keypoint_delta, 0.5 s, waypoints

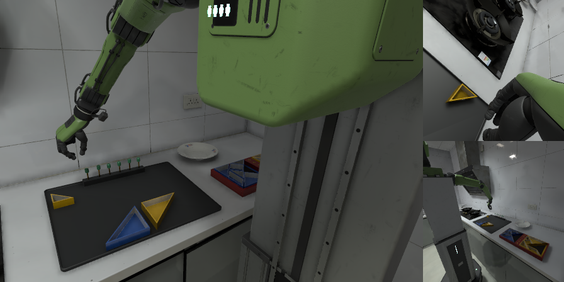R -432 383 808, 0 94 33, -84 18 -51, 13, tips 15 33 124, 24 61 126, 7 61 126, -10 41 66. Base. Camera 550, 2 36 93, 100 -6 0

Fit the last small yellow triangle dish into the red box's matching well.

R492501494499500499506499503t499500500r500500500 B533501542
